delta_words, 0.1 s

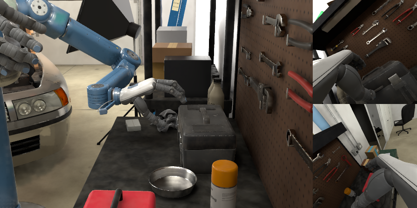R -251 92 742, 83 51 25, 20 15 -97, 136, tips 21 -16 175, 30 148 177, 6 149 178, -18 150 173, -40 147 146. L 51 420 1225, 80 60 -3, -60 80 2, 97, tips 21 -8 177, 30 -125 178, 5 -126 178, -18 -126 173, -39 -126 155. Camera 596, 0 31 95, 100 1 0

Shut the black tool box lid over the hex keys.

R right 0 tipaway 0 L left 23 up 41 tipleft 1 open 13t500507500i500494500m500493500r500493500l499491497
